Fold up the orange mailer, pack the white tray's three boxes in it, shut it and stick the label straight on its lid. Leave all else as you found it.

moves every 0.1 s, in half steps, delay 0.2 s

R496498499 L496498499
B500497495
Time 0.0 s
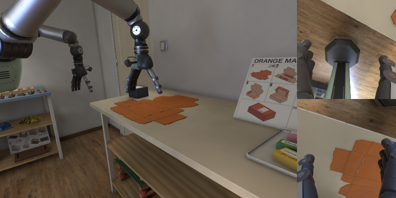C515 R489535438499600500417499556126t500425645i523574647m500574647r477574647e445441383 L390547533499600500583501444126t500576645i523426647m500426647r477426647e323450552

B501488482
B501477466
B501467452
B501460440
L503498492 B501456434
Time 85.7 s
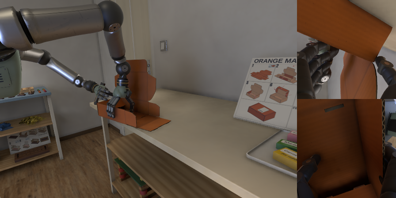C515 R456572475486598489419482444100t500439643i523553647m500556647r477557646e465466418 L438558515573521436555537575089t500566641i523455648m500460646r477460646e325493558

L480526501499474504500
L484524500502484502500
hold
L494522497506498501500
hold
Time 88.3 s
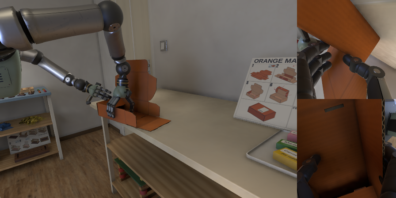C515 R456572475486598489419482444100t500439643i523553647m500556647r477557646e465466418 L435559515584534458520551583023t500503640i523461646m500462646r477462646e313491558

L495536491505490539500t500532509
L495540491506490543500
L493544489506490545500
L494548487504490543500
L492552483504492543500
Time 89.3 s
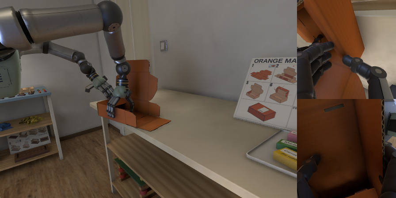C515 R456572476486598488419482444100t500439643i523553647m500556647r477557646e465466418 L437560515554582479469542586019t500499636i523467645m500462646r477462646e337473558

R502500498500500500500 L502500498500500500500t500531513e496504501
Le464516509
Lt500514510
R496500497 Lt500497502
Lt500491499
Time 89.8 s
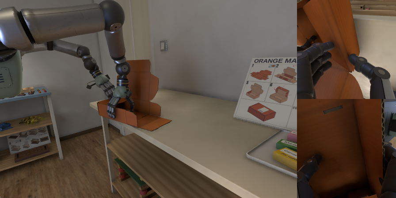C515 R457573475487599490419484444098t500441644i523553647m500556647r477556646e465465417 L437560515547586481462539584039t500519645i523468645m500462646r477462646e340471557

R499502496 L498500498501502496500t500492498
R499506496 L500500498493510489500t500495498
R500508498 L500502500486516482500t500494497
R500512498 L500500502485516480500t500492496
R498514498 L500500500485514478500t500490494
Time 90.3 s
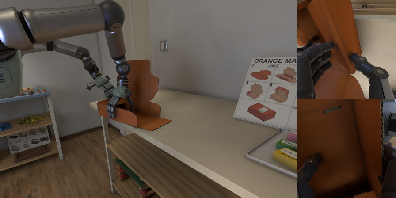C515 R457572475487599489419483444097t500442644i523553647m500556647r477555646e465465418 L438560515550583476468544584036t500516646i523468645m500462646r477462646e335474558

R498514498 L502498500485512476500t500489494
L502500502485512474500t500490495
L500498502484510472500t500493498
L498498502484508470500
L498498502484506468500
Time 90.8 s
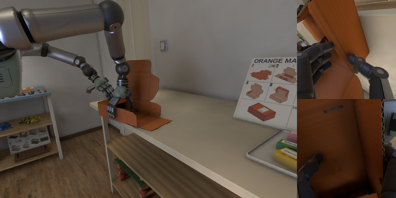C515 R457573476488599490418484444096t500443644i523553647m500556647r477556646e465465417 L438560516563566458490560579030t500510643i523468645m500462646r477462646e323483559

L498498500486506468500t500507504
L500498500490508470500t500512506
L500500502494508471500t500515507
L500502502496508471500t500515505
L500502502500508474500t500509502
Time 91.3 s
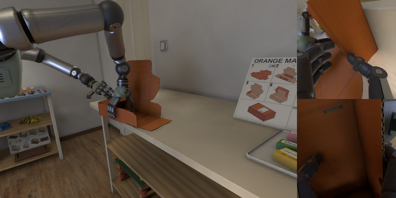C515 R457573476488599490418485445096t500443644i523553647m500556647r477556646e465465417 L437559516574542448511569571032t500512645i523470645m500462646r477462646e317489558

L500500500507506475500t500499498
L500496500513504476500t500489494e506508499
L500494498519502478500t500483492
L501492496525500481500t500479490
L501494496526498483500t500479488
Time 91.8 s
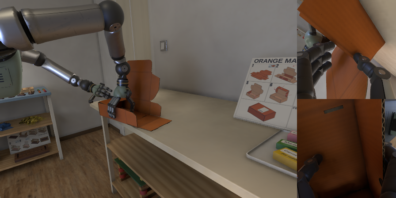C515 R457573476488599490418485445096t500443644i523553647m500556647r477555646e465465417 L437559517579525444532561572042t500522648i523469645m500462646r477462646e316494558

L500496498524498485500t500496499
L500498498515498492500t500506504
Lt500511507
Lt500509505
L502504500
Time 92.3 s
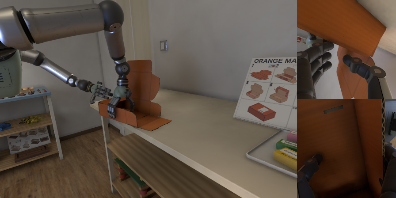C515 R457573476488599490418485444096t500443644i523553647m500556647r477555646e465465418 L437557517583523449539540583024t500504640i523468645m500462646r477462646e314493558

Lt500515502
Lt500519502
Lt500526504
Lt500527502
Lt500527500
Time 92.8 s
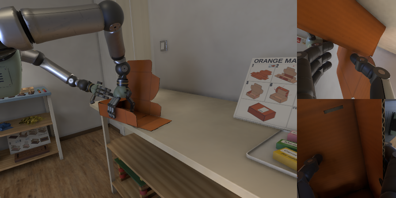C515 R457573476488599490418485445096t500443644i523553647m500556647r477555646e465465418 L437557517583523449539540583040t500520645i523467645m500462646r477462646e315494558

Lt500526498
Lt500520498
Lt500515499
Lt500511499
Lt500509499
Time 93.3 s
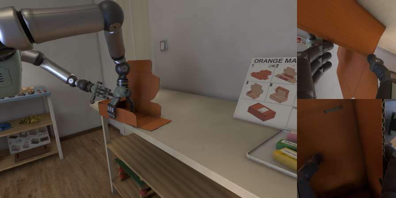C515 R457573476488599490418485445096t500443644i523553647m500556647r477555646e465465418 L437557517583523449539540583077t500557647i523467645m500462646r477462646e315494558

Lt500509499
Lt500509499
Lt500506499
L504504501500502502500
L517504508499514504500
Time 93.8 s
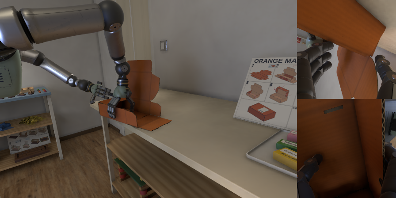C515 R457573476488599490418485445096t500443644i523553647m500556647r477555646e465465418 L437557517583523449539540583091t500570645i523467645m500462646r477462646e315494558

L528504514499524504500
L531504512497532506500
L524504503497536506500
L518502498499536504500
L515502496502534502500
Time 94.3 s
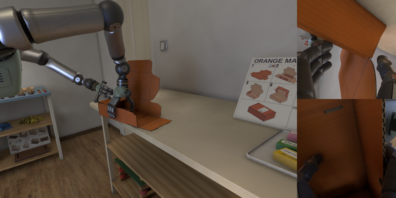C515 R457573476488599490418485444097t500443644i523553647m500556647r477555646e465465418 L441557519573524436551543574092t500572645i523465645m500462646r477462646e323494558

L509502493502528502500
L504500488504522501500
L496500485504512499500
L490500485504506497500t500502499
L486500482504504497500t500504499
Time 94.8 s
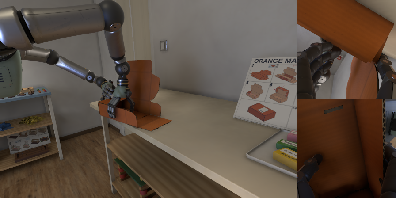C515 R457573476488599490418485444096t500443644i523553647m500556647r477555646e465465418 L443557517550526417571543556093t500573645i523466645m500462646r477462646e339492557

L489502480504502497500t500507497
L492502485t500508498
Lt500506498
L497504492500500500500t500501500
Lt500493502
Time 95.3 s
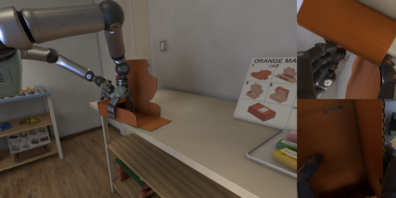C515 R457573476488599490418485444096t500443644i523553647m500556647r477555646e466465417 L441556515550527417573539556100t500580642i523473644m500462646r477462646e337491558

Lt500489502
Lt500489503
Lt500487502
Lt500482503
Lt500479502
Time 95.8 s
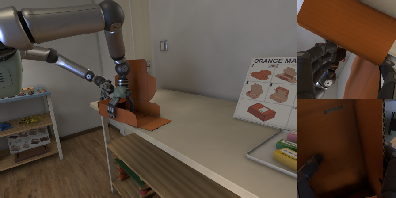C515 R457573476488599490418485444096t500443644i523553647m500556647r477555646e466465417 L441556515550527417573539556095t500575643i523473644m500462646r477462646e337491558

Lt500476501
Lt500474501
hold
hold
Lt500493500
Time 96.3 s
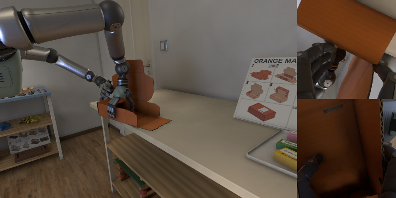C515 R457573476488599490419485444095t500445644i523553647m500556647r477557646e466465417 L441557515550527417573539556077t500557645i523466645m500462646r477462646e337491558

Lt500490499
Lt500487498
Lt500483498
L499500492t500480499
L499502492502500498500t500479500e508498499
L499502492503498496500e502498500
L497504490503498496500e500502500
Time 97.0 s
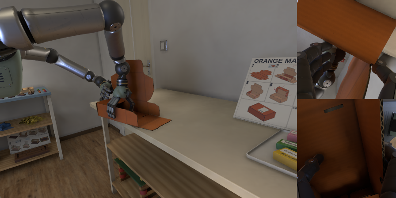C515 R456573476488599490419485443094t500445644i523553647m500556647r477557646e466465417 L441557515550527418572539557073t500553643i523464645m500462646r477462646e337491558

L498506488503500496500t500500502
L498508488503500494500
L498510488t500500503
hold
L499512492502500498500t500495502
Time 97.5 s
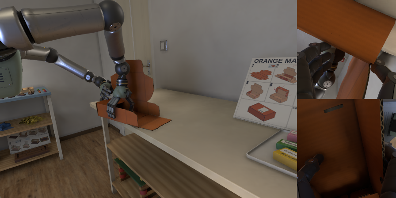C515 R456573476488599490419485443094t500445644i523553647m500556647r477558646e466465417 L441557515552527419573536558073t500553645i523463645m500462646r477462646e337490558

Lt500492501
hold
hold
L499514492502498498500
L499516490504498497500
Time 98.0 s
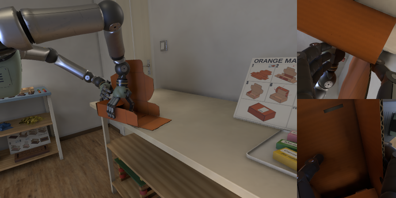C515 R456573476488599490419485443094t500445644i523553647m500556647r477558646e465465417 L441557514553527419573535559074t500554646i523464645m500462646r477462646e337491558

L499516490504498497500
L500516488503496496500
L500518488502496498500t500496497
L500518488502496498500t500495496
Lt500494495
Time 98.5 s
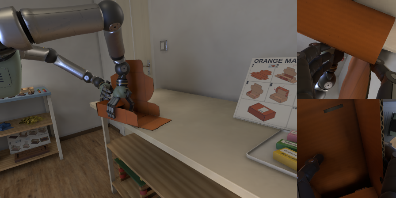C515 R456573476488599490419485443094t500445644i523553647m500556647r477558646e465465417 L442558514556527421572532562073t500553646i523463645m500462646r477462646e336491558

Lt500493496
Lt500493499
Lt500493502
R501510494r500496501
R499502492t500494502i500505501m500504501r500501502
